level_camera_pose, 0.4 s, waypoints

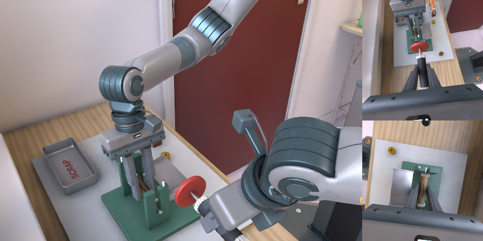R -90 584 552, 11 98 -17, -83 0 -56, 27. L 55 467 375, -28 87 40, 83 0 56, 27. Base. Camera 1428, -1 58 82, 100 1 0
R477646388511598483417500444027 L514617344472587540583500556027 B500500500

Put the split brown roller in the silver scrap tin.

R477641388511598483417500444000 L514617344472587540583500556000
